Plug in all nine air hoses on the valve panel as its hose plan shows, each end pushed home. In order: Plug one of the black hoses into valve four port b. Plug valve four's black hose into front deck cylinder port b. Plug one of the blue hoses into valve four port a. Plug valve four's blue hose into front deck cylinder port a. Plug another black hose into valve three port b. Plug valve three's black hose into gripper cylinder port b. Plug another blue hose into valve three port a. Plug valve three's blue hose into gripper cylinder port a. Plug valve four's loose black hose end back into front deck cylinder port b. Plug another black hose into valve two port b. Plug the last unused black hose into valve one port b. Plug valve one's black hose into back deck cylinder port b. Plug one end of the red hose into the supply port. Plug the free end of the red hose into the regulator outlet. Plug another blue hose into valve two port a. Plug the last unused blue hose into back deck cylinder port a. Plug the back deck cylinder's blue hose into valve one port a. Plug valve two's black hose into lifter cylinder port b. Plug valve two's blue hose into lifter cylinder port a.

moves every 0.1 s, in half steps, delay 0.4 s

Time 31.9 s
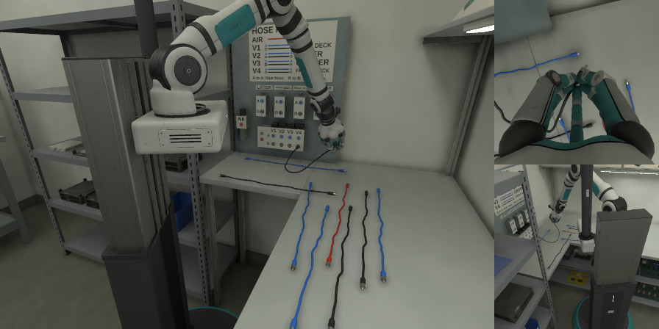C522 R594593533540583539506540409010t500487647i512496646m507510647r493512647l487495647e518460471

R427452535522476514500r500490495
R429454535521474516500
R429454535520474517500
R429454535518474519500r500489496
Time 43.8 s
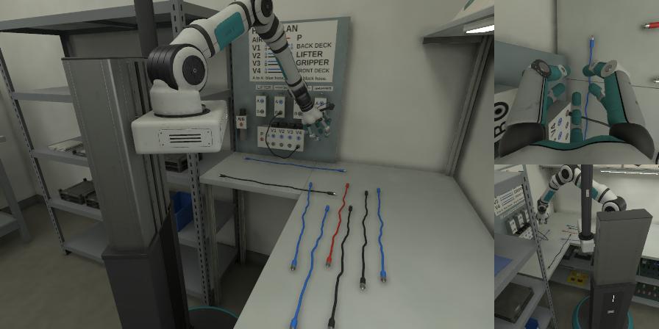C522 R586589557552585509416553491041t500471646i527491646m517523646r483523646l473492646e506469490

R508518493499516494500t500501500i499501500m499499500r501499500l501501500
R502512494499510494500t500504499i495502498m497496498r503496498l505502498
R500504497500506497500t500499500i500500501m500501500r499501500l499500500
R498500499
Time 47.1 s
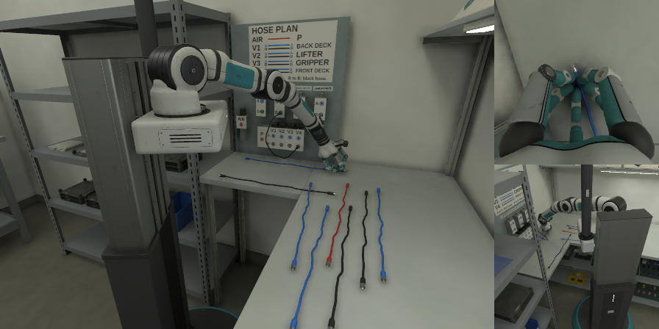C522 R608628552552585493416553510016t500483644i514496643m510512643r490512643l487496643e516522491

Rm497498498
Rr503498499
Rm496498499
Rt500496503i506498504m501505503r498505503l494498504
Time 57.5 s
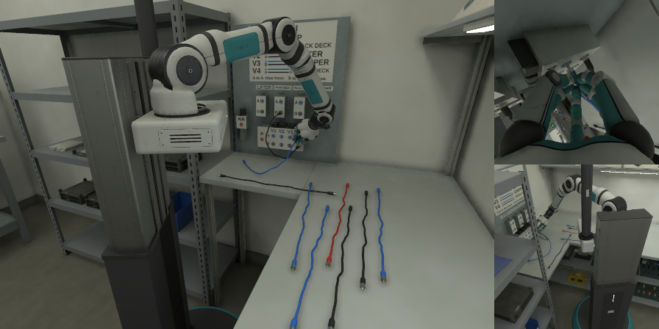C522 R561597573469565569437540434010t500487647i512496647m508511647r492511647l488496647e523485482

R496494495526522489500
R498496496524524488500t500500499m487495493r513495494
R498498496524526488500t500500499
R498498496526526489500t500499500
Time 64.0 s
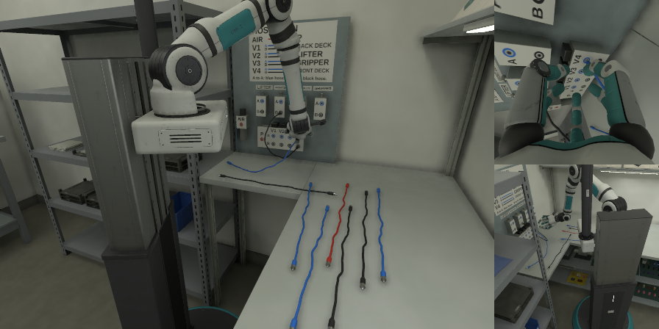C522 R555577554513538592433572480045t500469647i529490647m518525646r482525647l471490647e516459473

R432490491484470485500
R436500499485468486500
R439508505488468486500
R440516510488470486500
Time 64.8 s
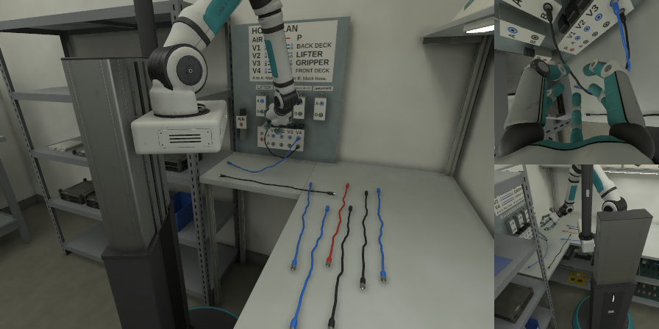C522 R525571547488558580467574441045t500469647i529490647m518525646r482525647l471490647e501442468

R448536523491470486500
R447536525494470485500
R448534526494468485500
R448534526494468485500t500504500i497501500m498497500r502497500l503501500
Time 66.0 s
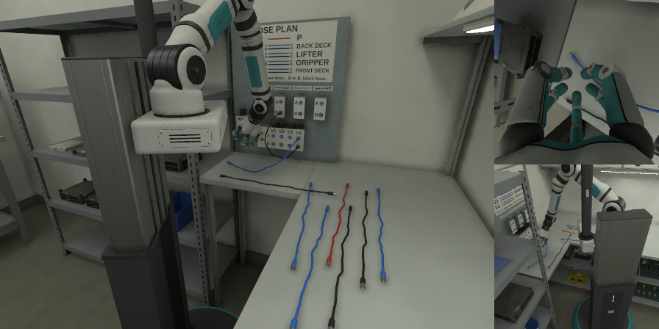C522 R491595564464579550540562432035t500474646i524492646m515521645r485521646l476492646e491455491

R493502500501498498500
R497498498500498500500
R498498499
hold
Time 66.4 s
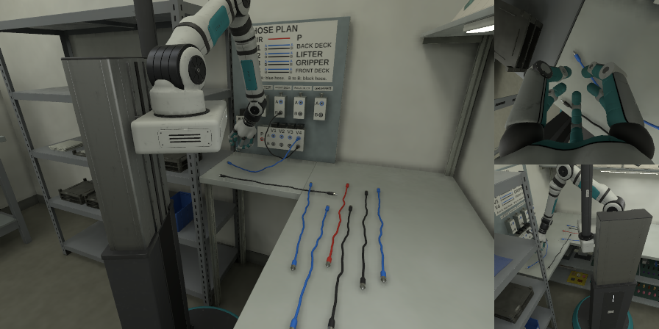C522 R486599566464581547549559436038t500473646i525492647m516522647r484522647l475492646e489457493

hold
hold
hold
hold
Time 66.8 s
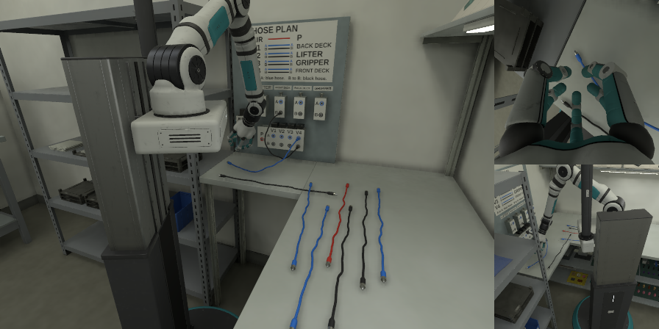C522 R486599566463581546550559436038t500473647i526492647m516522647r484522647l474491647e488458494

R501498498
hold
R500498497
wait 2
R492512507498500499500t500502500i498501500m499499500r501499500l501501500
R484528518497500498500t500502499i496501499m498497499r502497499l503501499
R475544527497500498500t500506498i492503497m495493497r505493497l508503497
R469554535495500496500t500499500i499500500m500499500r501500500l500499500
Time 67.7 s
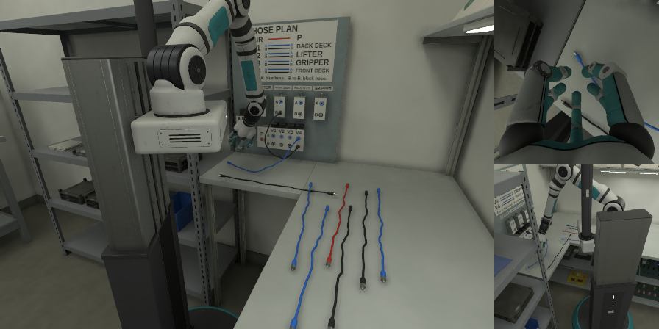C522 R486599566463581546550559436038t500473647i526492647m516522647r484522647l474491647e489458494

R467562538495500496500t500502500i497501499m498498499r502498499l503501499
R466566539496502495500t500499502i503499502m502502502r498503502l498499502
R472558531t500500501i502499501
R482544521500500497500
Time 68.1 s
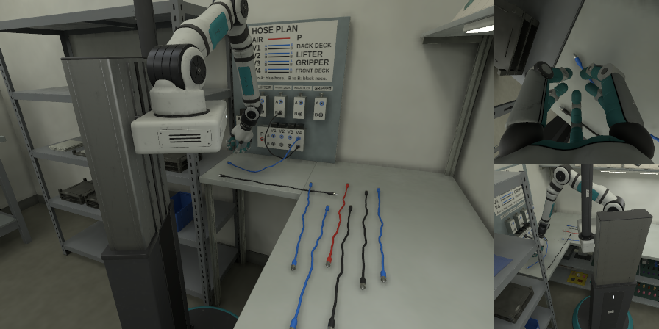C522 R482607571464582544550557435029t500477645i521493645m513518645r487518645l479493645e487463498

R490532510m500501500l499500500
R495524504i501500500
R497516500
R499508502t500502500i498501500m499498500r501498500l502501500
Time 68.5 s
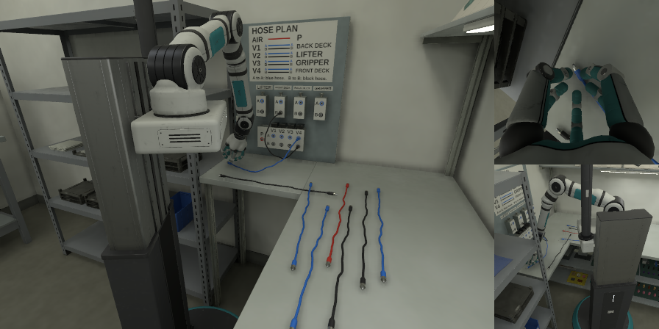C522 R475622580467585541552553433033t500476647i523492647m515520647r486520647l477492647e482478507

R500506497t500503499i496501499m498497499r502496499l504501499
R501504496t500506498i492502497m496494497r505494497l507502497
R502504494t500507497i491503496m495493496r505493496l508503496
R502504494t500504499i495502498m497496498r503496498l505502498
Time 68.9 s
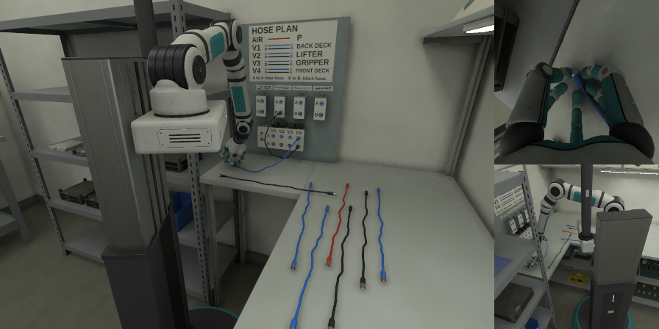C522 R475626581467585542552553433032t500476647i523492647m514520647r486520647l477492646e482483509

R502502494t500503498i496502498m497496498r503496498l504501498
Rt500497502i505499503m502504503r498504503l495498503
R501498496t500500502i502499503m500502503r500502503l498499503
Ri501499503m500501503r500501503
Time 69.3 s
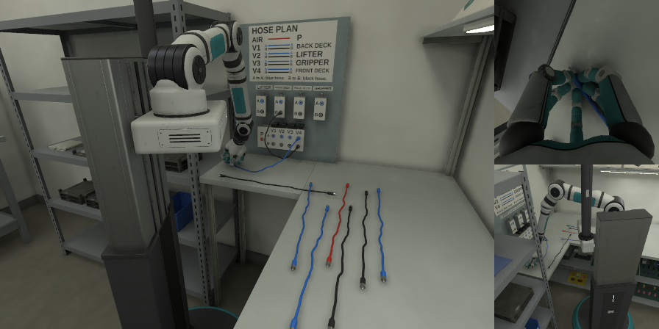C522 R475627580467585542552553433017t500483644i515495644m510513643r490513644l484495643e482483509

Rt500503501i498501501m499500502r501499502l502501501
Rt500504500i496501500m498499501r502498501l504501500
Rt500504500i496501500m497498501r502498501l504501500
Ri497501500l504501500
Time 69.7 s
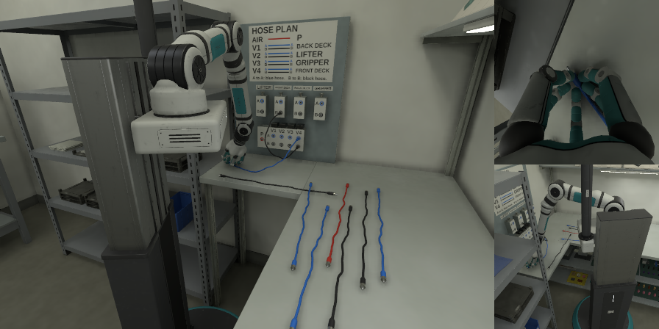C522 R476627580467585542552553433018t500482646i517494646m511513645r490513645l482494646e482483509

Rt500503499i495502498m496498498r504497498l504502498
Rt500506497i491503495m493494495r507493495l508503495
Rt500500501i499500500m498501500r502501500l501501500
R498496496t500499501i501500501
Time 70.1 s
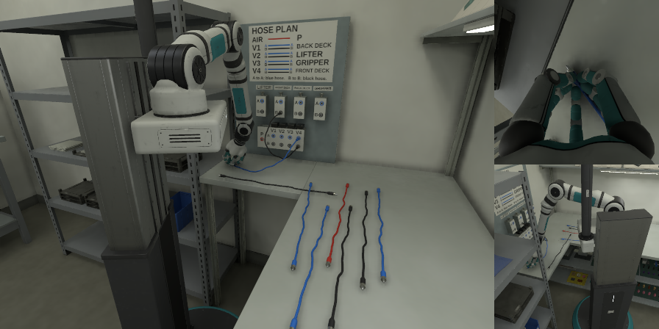C522 R476627580467585542552553433011t500486646i513495647m509510647r491510647l486495646e482483509

R499490494t500501500i498501499m497499499r503499499l501501500
R501484496t500499500i500501500m498500500r502501500l500500501
R504474495t500499500i500501500m497500500
R504462491t500499500i501500500r503501499
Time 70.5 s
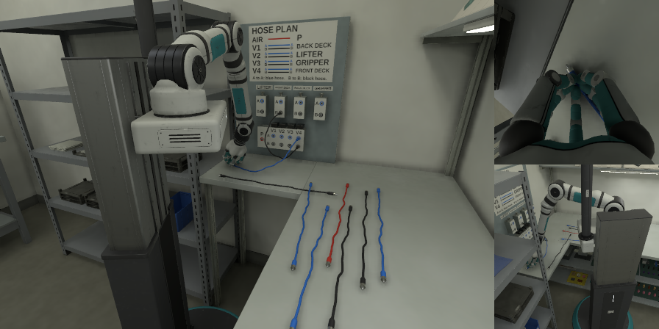C522 R476627580467585542552553433010t500487647i512496647m509510647r491510647l487496646e482483509

R507450488m496499499l501500500
R508444486r504499498
R507450488m496499498
R503460490r505499498
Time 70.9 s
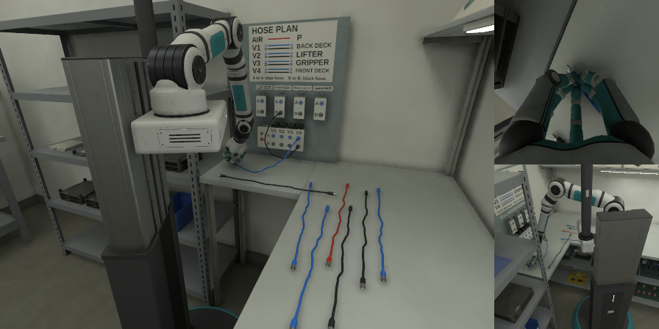C522 R476622579467585542552553433012t500487647i512496647m509511648r490511648l487496647e482478507

R502476494m496498498
R501488496r506499498
Rm496498498
hold
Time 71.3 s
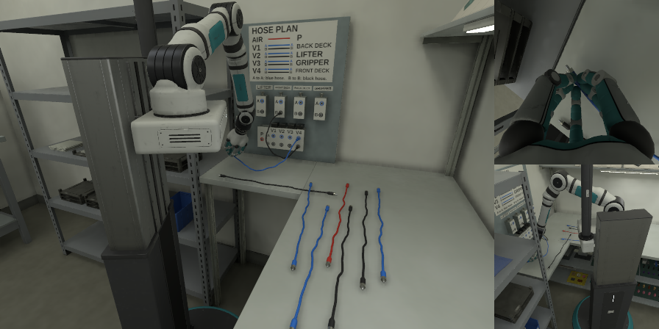C522 R478611576467585542552553433012t500487647i513496646m509511647r490511647l488496647e483469503

hold
Rm495498497r506499498
hold
Rr507498498
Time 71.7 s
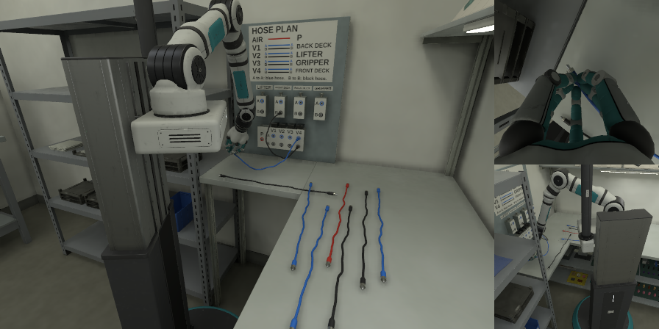C522 R478610576467585542552553433011t500487647i513496646m509511647r491511647l488496647e483468502

hold
hold
Ri499500500m493498497
hold
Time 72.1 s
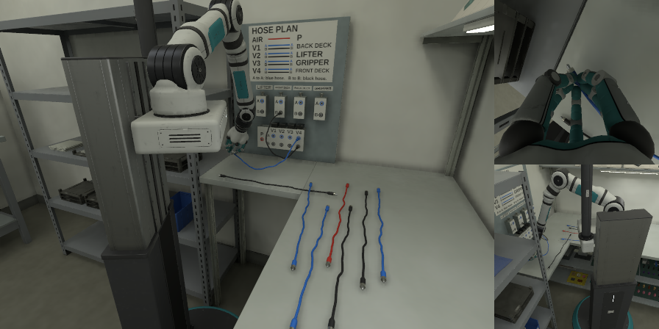C522 R478610576467585542552553433011t500487647i513496646m509511647r492511647l488496647e483468502

Rm492498497
hold
R501496498500502500500r506499497
R508488496499508504500m491498497
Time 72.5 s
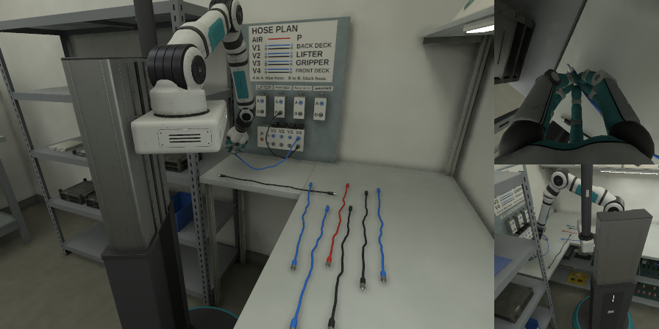C522 R478610576467585542552553433011t500487647i513496647m510511647r492510647l488496647e483468502

R519476492498514509500
R531464488498518513500
R540458487498524516500
R544452488497528518500m491497496
R548448486496530522500
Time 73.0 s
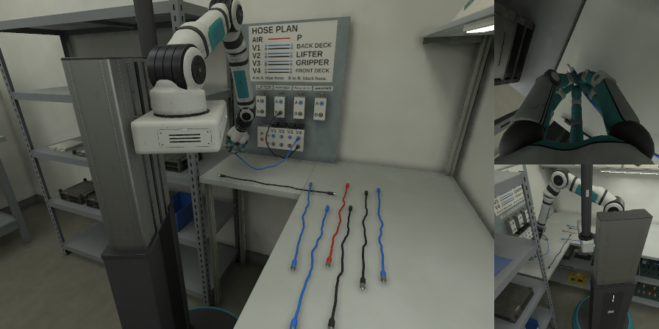C522 R480609576467584543548554431011t500487647i512496647m509511647r492510647l488496647e484466501

R548444486496530522500r508498497
R548444486497530520500t500501500
R549444484497528520500
R551444485498528523500
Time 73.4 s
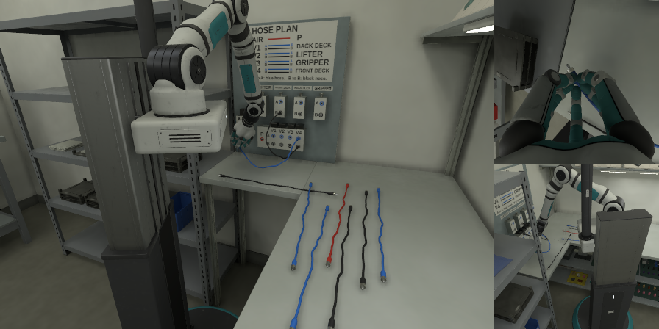C522 R489599574465581547526557422011t500487647i512496647m508511647r491511647l488496647e489460495

R551442485498528523500
R551442485498528523500
R554440485498528523500r509498497
R554440485498528523500
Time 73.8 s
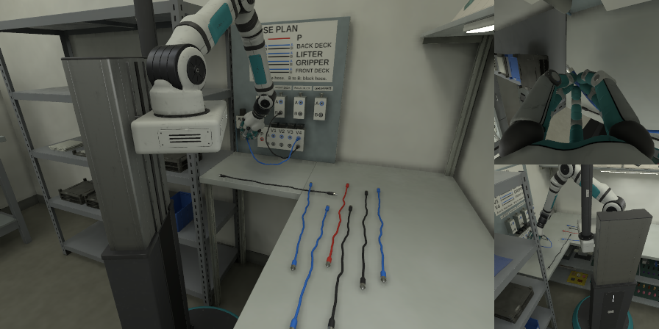C522 R500586571463576554498557418010t500487647i512496647m508510647r492511647l488496647e494453487

R555438483499528524500
R556436485499528524500
R558434486499526524500m490498496r509498496
R558432489501526526500
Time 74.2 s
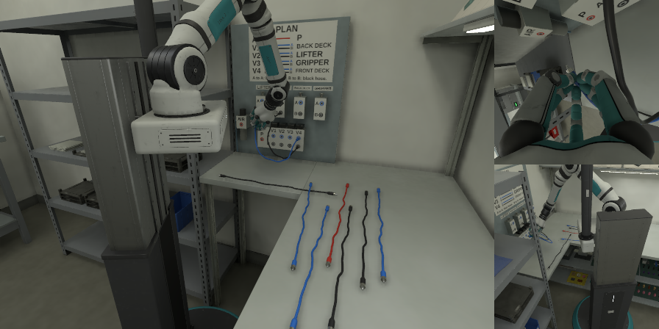C522 R513574569463571560470552420010t500487647i512496647m508510647r492511647l488496647e498448480

R562432494500526527500
R561440505501520526500
R541468533504508515500m490498495
R518498553505500506500
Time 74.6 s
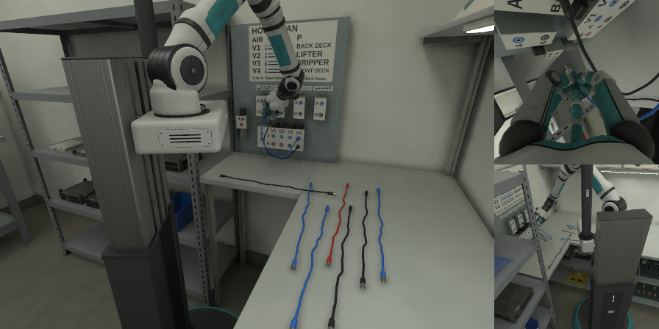C522 R524561567463565567447544428010t500487647i512496647m508510647r492511647l488496647e500445474

R502512554506496499500
R497512538505496496500r510498496
R499504522
R502498511
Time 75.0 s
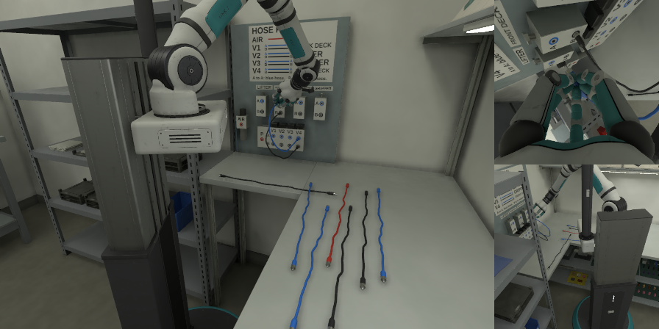C522 R537550571462558572431534436010t500487647i512496647m508510647r492511647l488496647e505448473

R499498504m489498496
hold
R497498500
hold
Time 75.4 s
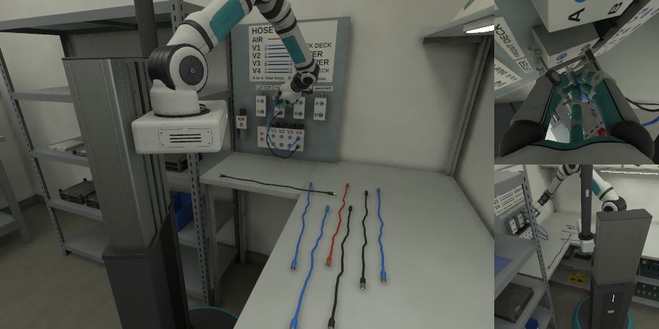C522 R537552580461556573433536436010t500487647i512496647m508510647r492511647l488496647e506452477

hold
Rm489498495
Rr510497495
hold
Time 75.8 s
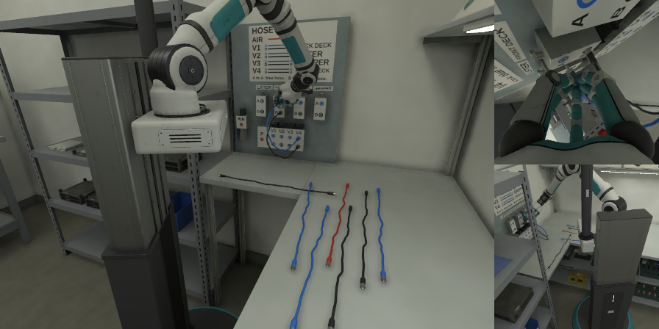C522 R537552580461556573433536436010t500487647i512496647m508510647r492511647l488496647e506453477

R497496498
Rm488499495
hold
hold
hold
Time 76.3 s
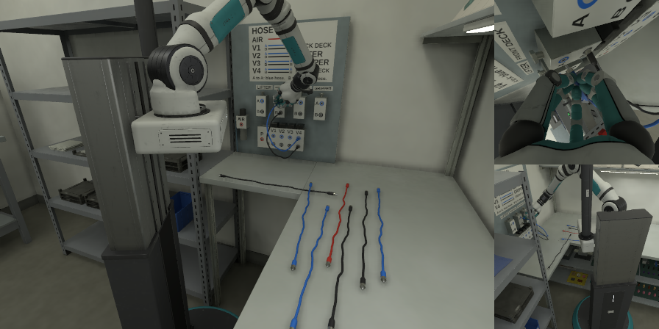C522 R537552580461556573432536436010t500487647i512496647m508510647r492511647l488496647e506453477

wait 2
R499496502493502502500
R502494507486506505500
R502494507490506503500r511497496
R500498503
R500496503500500500500
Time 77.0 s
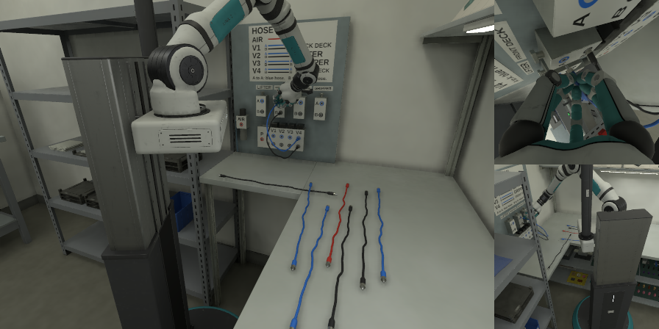C522 R537552580461557573432536436010t500487647i512496647m508510646r492511647l488496647e506453478

R500496503r511497495
R500498503
R499498504501502498500m487498495
R497498500511510496500
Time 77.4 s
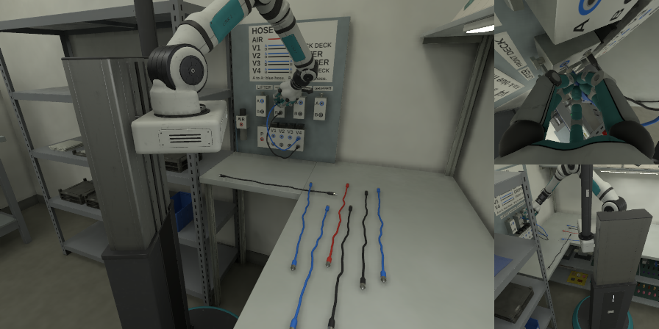C522 R538552582462560570430531436010t500487647i512496647m508510647r492511647l488496647e505453478

R495496496519520492500r510495495
R496496495523526490500r511495494
R496498495524526488500
R496498495524526488500m487496494r511494494
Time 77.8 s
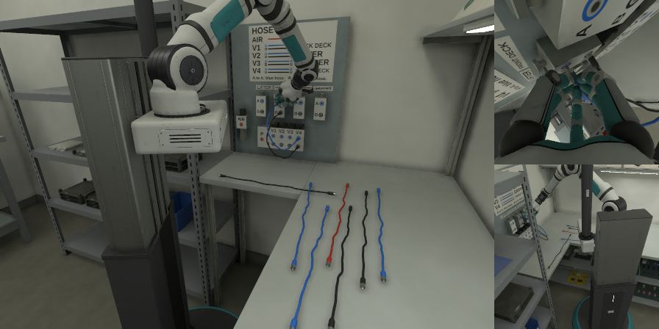C522 R539552583463559572429532437011t500487647i512496647m508512647r492512647l488496647e505453478

R496498495526528489500
R498498496527528487500r511493494
R497498498525526486500
R498498499524526488500m486495494r511493493
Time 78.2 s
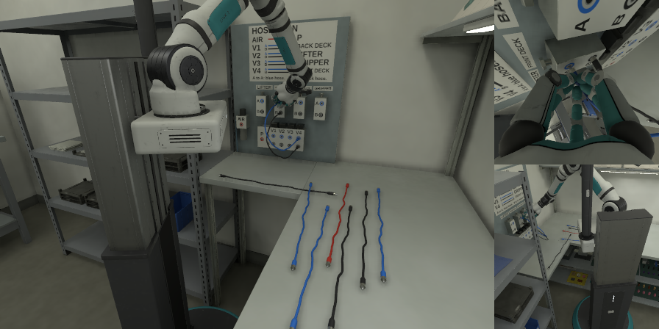C522 R538551583481548586422546457011t500487647i512496647m508512647r492512647l488496647e501448476

R498500499523526490500
R502498501516518492500m486495493r511492493
Rm487495493r511493493
hold
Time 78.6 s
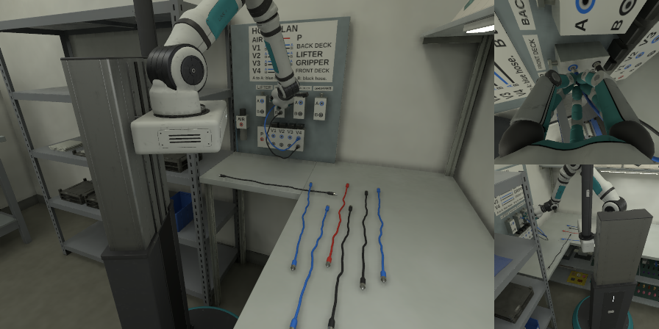C522 R538551582503532595421559482011t500487647i512496647m508512647r492512647l488496647e499448478

R503496502
hold
Rr512494494
R502494507
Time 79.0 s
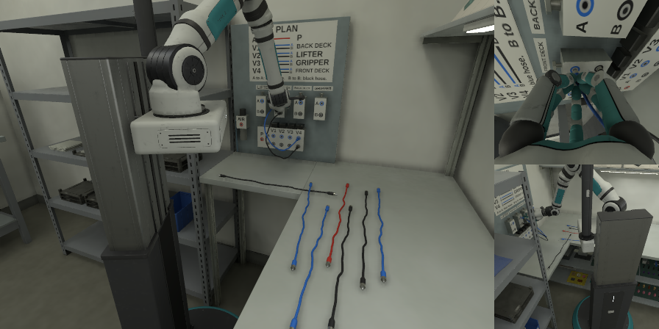C522 R538551581513524596422563495009t500487647i512496647m507510646r492510646l488496647e498449480

R504496511
R506496515m488497494
R510494517m488497495
R510492520
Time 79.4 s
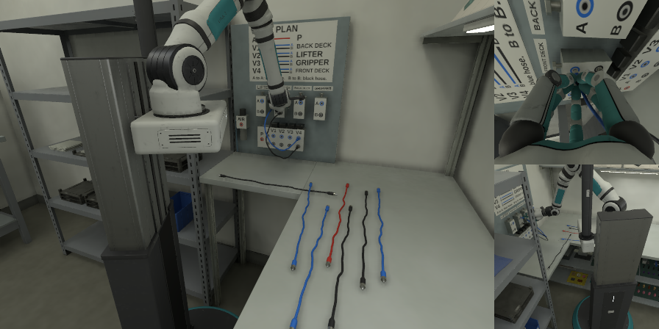C522 R538552581513524596422563495009t500487647i512496647m507510646r492510646l488496647e498449480

R512492521m488497495r512494494
R511496518
hold
Rr513494495
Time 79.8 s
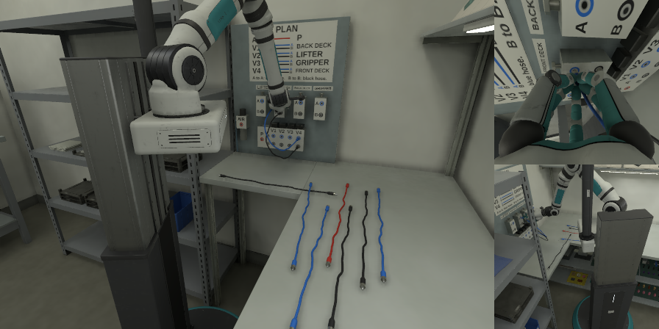C522 R538552582513524596422562495009t500487647i512496647m507510646r492510646l488496647e498450481

Rm488498495
hold
R510494517r513495494
hold
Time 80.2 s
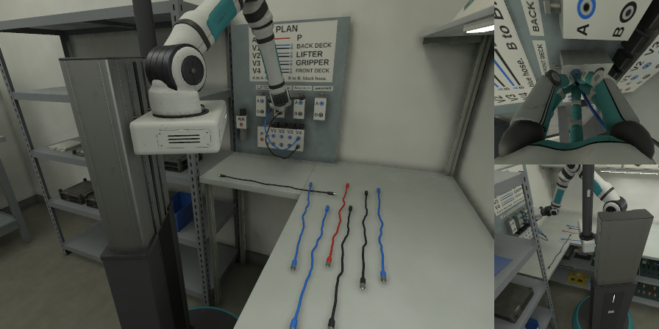C522 R539552583512524596422562494009t500487647i512496647m507510646r492510646l488496647e498450481

R506494515
R503496510
R499496502
R495496496r512495495
R495498494m487499496
R495498494m486499496
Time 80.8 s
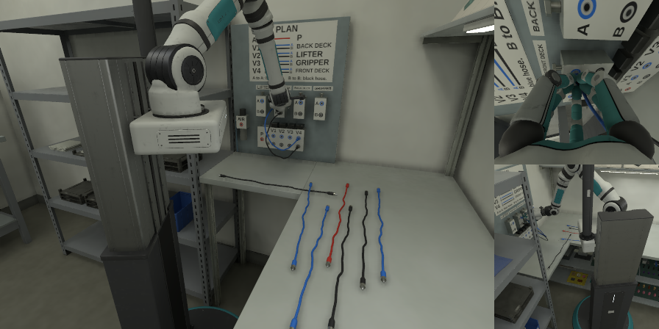C522 R539551583513524596422562495009t500487647i512496647m508510646r493510646l488496647e498450481

R496496492
R496496495
Rm486500495
hold
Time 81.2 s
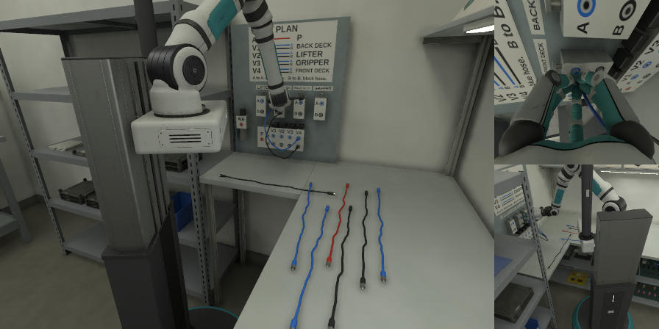C522 R538552582513523596422563495009t500487647i512496647m508509647r493510647l488496647e498449480

hold
R500496497t500497500i503500500m488503495r510498494l498500500
R501496498t500494500i506498500m490507495r507502494l494498500
R503494500t500491500i509497500m493511495r504506494l491497500
R503492500t500489500i511497500m497514495r501509494l489497500
R502492497t500489500i511496500m501516496r498511495l488496500
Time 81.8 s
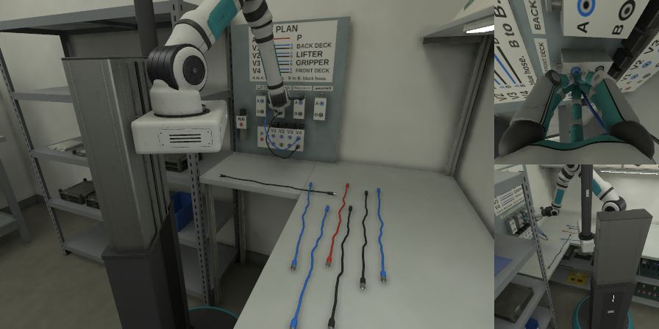C522 R538551582513523596422563496009t500487647i512496647m508509647r493510647l488496647e498449480

R499494494t500491500i509497500m503516497r497511497l491497500
R498494493m504513499r496509499
R499494494m505509501r495507501
R504492495m506500504r495501504
